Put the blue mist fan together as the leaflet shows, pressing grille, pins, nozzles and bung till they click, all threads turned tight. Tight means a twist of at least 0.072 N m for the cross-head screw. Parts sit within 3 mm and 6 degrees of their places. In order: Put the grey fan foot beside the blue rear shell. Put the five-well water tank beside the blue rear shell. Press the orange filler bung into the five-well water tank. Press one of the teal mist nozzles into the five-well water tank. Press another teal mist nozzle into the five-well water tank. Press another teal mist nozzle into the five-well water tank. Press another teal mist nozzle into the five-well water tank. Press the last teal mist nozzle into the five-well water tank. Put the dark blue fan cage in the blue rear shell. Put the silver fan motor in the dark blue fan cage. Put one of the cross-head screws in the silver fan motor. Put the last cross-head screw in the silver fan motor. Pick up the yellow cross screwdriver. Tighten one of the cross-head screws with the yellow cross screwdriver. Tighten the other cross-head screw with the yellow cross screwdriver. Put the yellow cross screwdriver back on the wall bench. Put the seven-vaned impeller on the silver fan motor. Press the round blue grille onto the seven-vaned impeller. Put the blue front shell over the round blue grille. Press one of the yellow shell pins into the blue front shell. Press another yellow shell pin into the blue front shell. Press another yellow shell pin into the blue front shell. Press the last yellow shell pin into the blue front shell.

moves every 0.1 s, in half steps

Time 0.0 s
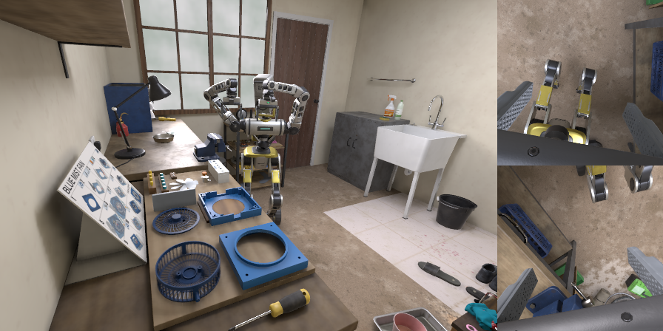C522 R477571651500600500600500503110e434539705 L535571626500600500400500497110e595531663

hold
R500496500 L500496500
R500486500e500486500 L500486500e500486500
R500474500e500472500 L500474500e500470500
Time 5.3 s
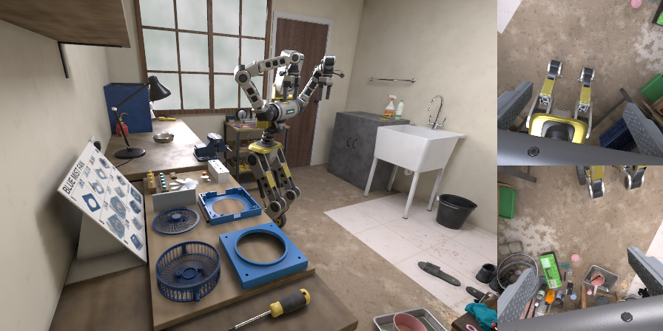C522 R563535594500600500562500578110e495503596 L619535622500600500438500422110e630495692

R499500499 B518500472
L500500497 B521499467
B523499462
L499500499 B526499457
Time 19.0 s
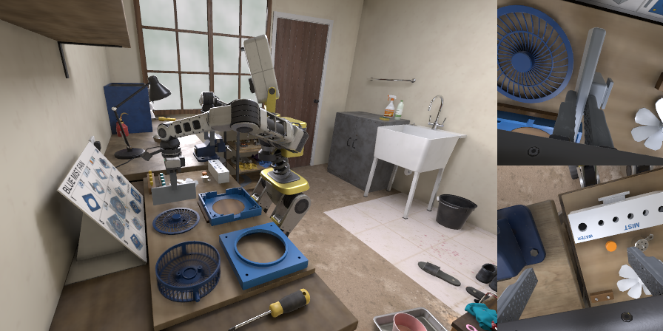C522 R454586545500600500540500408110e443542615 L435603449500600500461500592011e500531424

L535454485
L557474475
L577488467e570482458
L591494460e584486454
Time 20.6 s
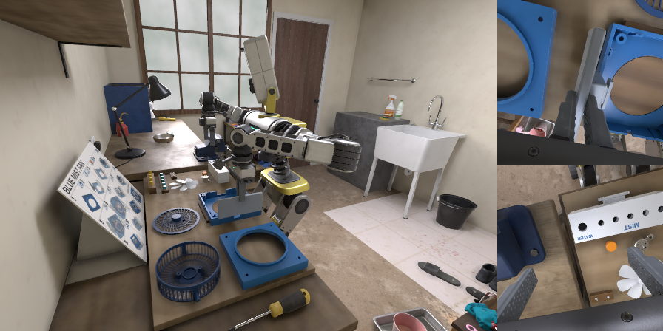C522 R454586545500600500540500408110e443542615 L498602423500600500461500592011e567551401

L501520499
L500506500
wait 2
L500500500
L501502499503498497500
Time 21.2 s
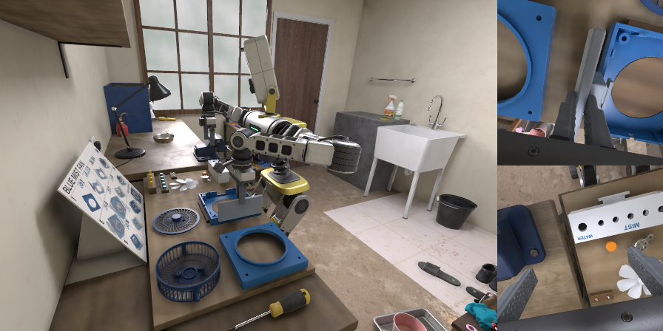C522 R454586545500600500540500408110e443542615 L498603423500600500461500592011e567552401

L504506498504498493500
L503508497505500488500
L499508499506500487500
L496508502505500488500
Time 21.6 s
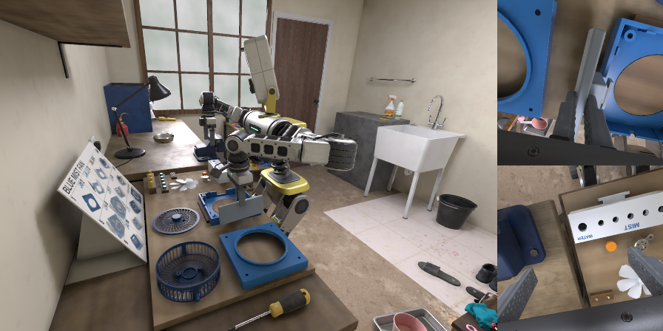C522 R454586545500600500540500408110e443542615 L499605423509600504460499592011e564550400

L495508503504500490500
L496506502504500493500
L497506500
L497508500501500499500
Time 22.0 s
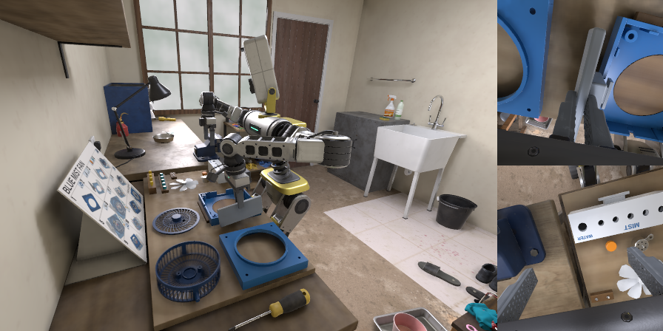C522 R454586545500600500540500408110e443542615 L498607423513599506460499592011e560548400

L497506500
L496504499e497510497
L494502498e494510498
Le499504499
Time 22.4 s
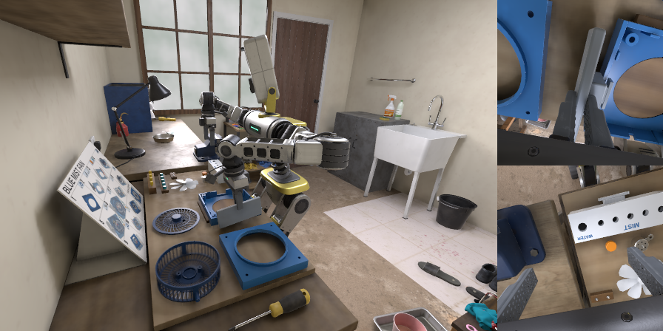C522 R454586545500600500540500408110e443542615 L497608423513599507460499592011e559550399

L497500497
L499502499499500501500
L501504501496500504500
L504506501496500507500
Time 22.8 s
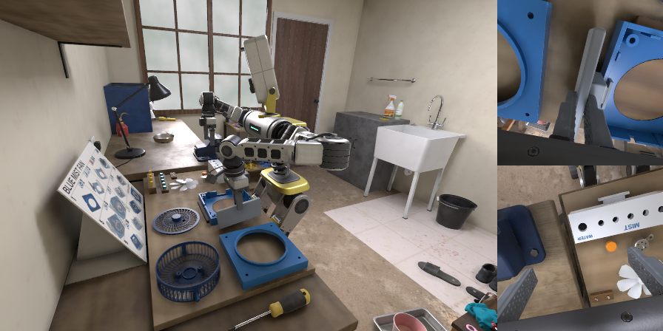C522 R454586545500600500540500408110e443542615 L497608423511599505460500592011e559550399

L504506501498500509500
L506508500496500510500
L506508502496500510500
L506508502496500510500
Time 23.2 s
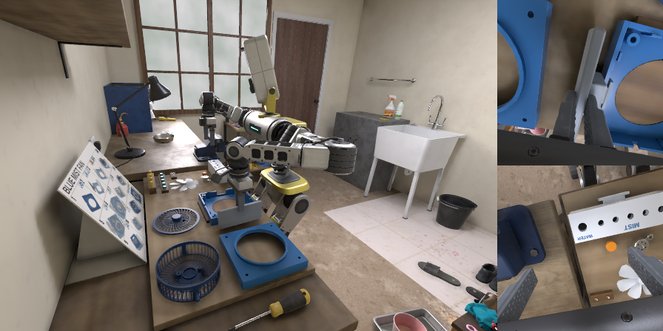C522 R454586545500600500540500408110e443542615 L498610423504600502460499592011e564553400

L504508501496500507500
L501508501
L501506501499500501500
L500506500
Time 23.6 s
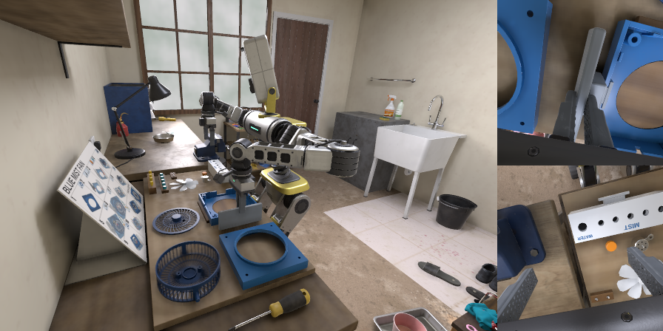C522 R454586545500600500540500408110e443542615 L499612424501600500460500592011e567555400

hold
hold
hold
L500502500501500499513
L500500500
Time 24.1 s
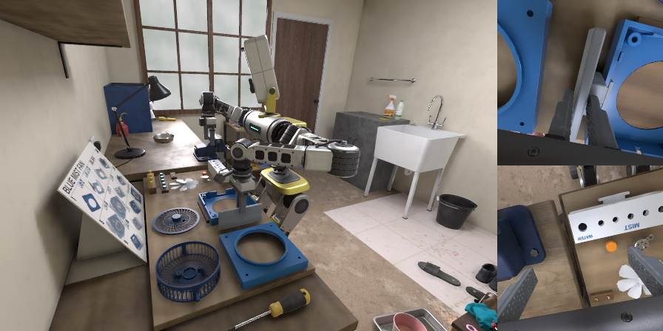C522 R454586545500600500540500408110e443542615 L499612424500600500460500592024e567555400

hold
hold
hold
hold
R504504496500512500497
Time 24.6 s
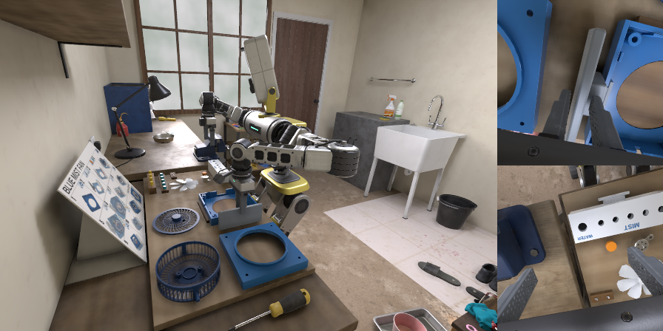C522 R454586545500600500539500408108e443542615 L499612424501600501460500592024e567555400

R508508488500528500490
R513516482500546500500
R517520478500560500493
R521524476500568500500e488484474
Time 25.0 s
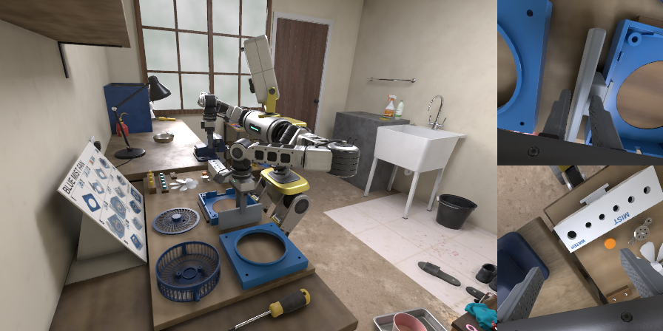C522 R457589541500600501503501400093e441541611 L499612424501600501460500592024e567555400

R521524473500574500492e488480468
R521524473499576501500e487484467
R521524473499576501493e486486464
R523524475500576500500e488484462
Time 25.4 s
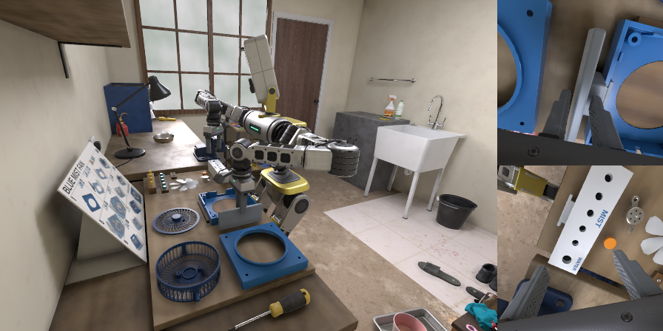C522 R462595535500600501449500414078e438537604 L499612424501600501460500592024e567555400

R521522473500574500493e489484458
R521522473500572500500e489484458
R518522476499566499500e492486464
R513516482499550499500e496490475
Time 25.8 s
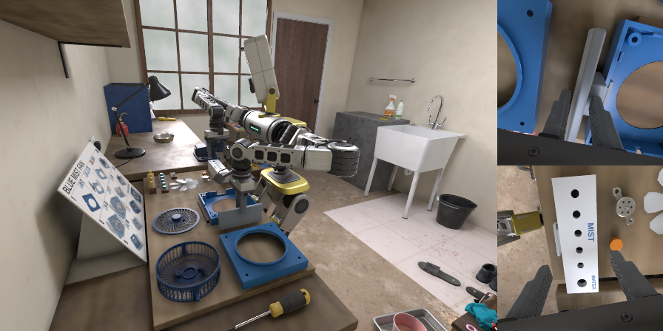C522 R466600530500600501413501450071e436534595 L499612424501600501460500592024e567555400

R509510490500534500500e496494483
hold
R501502499500504500497
hold
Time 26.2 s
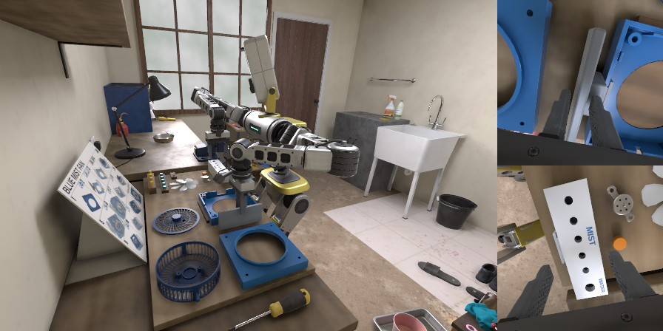C522 R467601529500600501408501460068e436533592 L499612424501600501460500592024e567555400

hold
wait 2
R500514500
R500532500
R500544500
